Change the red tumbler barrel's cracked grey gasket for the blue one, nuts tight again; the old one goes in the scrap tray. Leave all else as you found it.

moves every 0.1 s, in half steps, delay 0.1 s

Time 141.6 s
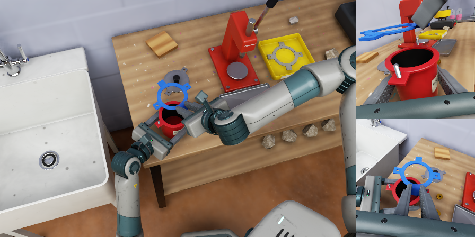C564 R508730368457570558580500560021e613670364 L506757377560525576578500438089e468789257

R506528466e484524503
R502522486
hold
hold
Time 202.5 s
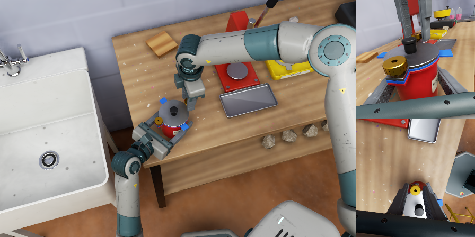C564 R513740379500600500531500405037e584635351 L506757377560526576578500438089e468790257

R504496498500476500500
R504496498500432500500
R502498499500390500500e519532520
R502500499500368500500
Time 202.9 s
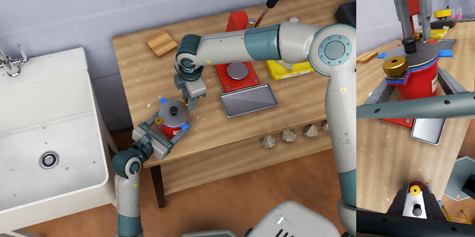C564 R513739379500600500545500410037e585636351 L506757377560526576578500438089e468790257

R502498499500360500500
R504498498500358500500
R502498499501358502500
R501500497501358502500
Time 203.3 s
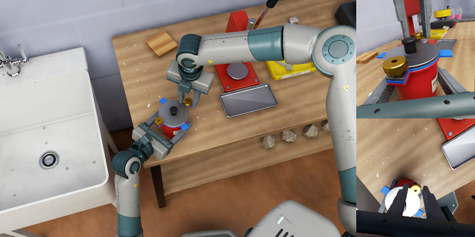C564 R513739379501600500595499469037e589642355 L506757377560526576578500438089e468789257

R501498497501358502500
R501498497500358500500e512536514
R502498499500358500500
R502498499500360500500
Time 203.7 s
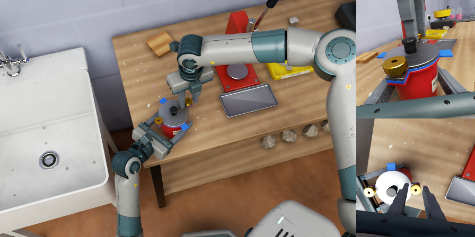C564 R513739379500600500586500550037e593649358 L506757377560526576578500438089e468789257

R504500498500360500500
R502498499500358500500
R501498497500358500500e506530508
R501498497500358500500
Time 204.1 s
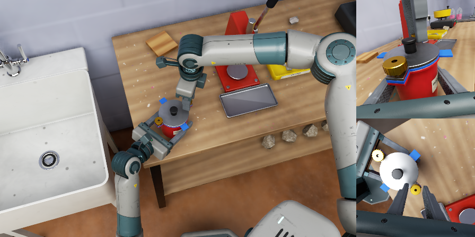C564 R513739379500600500521500598037e594655360 L506757377560526576578500438089e468789257

R503498496500358500500
R504498498500358500500
R504498498500358500500
R502500499500358500500e503524505
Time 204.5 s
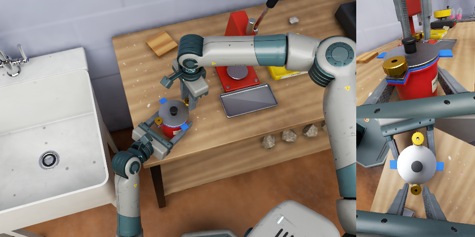C564 R513739379500600500441500581037e595659362 L506757377560526576578500438089e468789257

R501498497500358500500
R501498497500358500500
R503498496500358500500
R502498499500358500500
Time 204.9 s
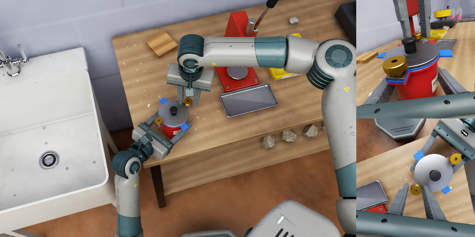C564 R513739379500600500401500510037e596663362 L506757377560526576578500438089e468789257

R502500499502358499500
R501498497500358500500e501516502
R501498497500384500500
R504498498500428500500
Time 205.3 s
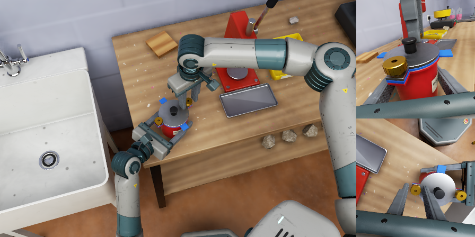C564 R513739379500600500426500433037e596667363 L506757377560526576578500438089e468789257

hold
hold
R501498497500498500463
hold
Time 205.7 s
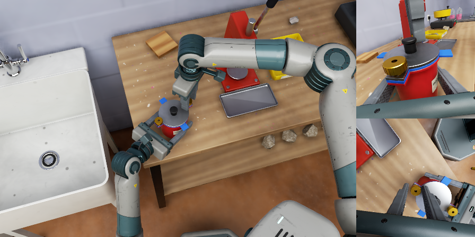C564 R513739379500600500450500413037e596668363 L506757377560526576578500438089e468790257

hold
hold
R502498499500526500500
R502498499500570500500
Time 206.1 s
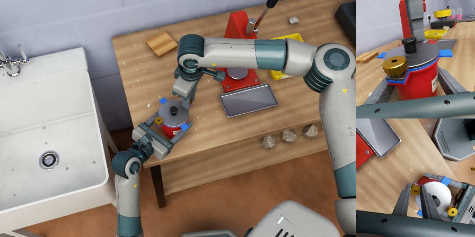C564 R513739379500600500450500413024e596668363 L506757377560526576578500438089e468790257

R502498499500610500500
R502498499500632500500
R502498499500640500500e498480496
R502498499502642499500
